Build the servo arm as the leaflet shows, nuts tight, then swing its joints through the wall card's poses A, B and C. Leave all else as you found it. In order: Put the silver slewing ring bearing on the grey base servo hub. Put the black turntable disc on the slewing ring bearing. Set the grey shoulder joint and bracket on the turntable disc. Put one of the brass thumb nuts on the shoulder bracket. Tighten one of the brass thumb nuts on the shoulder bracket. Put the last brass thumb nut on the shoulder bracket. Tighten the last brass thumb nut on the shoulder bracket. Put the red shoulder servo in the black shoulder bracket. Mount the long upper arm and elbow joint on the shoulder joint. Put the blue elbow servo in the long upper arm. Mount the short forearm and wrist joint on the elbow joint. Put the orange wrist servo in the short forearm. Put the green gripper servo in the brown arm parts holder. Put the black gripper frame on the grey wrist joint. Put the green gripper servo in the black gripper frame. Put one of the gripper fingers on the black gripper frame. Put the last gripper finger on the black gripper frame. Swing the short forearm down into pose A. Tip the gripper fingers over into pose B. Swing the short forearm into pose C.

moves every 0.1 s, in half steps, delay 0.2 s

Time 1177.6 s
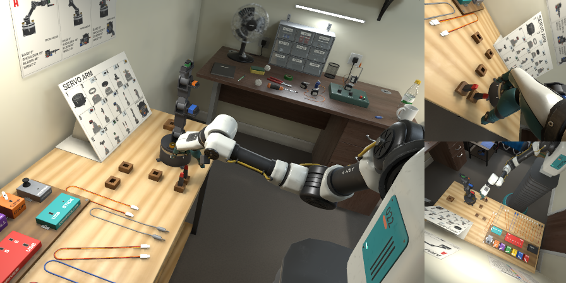C532 R506662466509594533404500527061t515494624i515595627m506544574r490541566l478539559e595623407

R500516498t500511500i500493499
R503520497t500513500i500491499
R501526496502498500500t500513500i500490500
R500532498t500511500i500488500
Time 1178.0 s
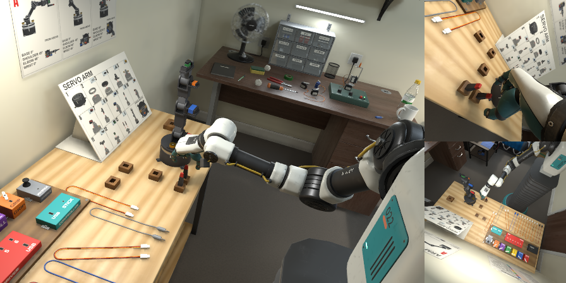C532 R506665466508594533403500526039t515510624i515584625m506544574r490541566l478539559e595624406

R500532498t500509500i500488500
R500524498t500501500i500496500
R500512498t500499500i500497500
Rt500501500i500497500
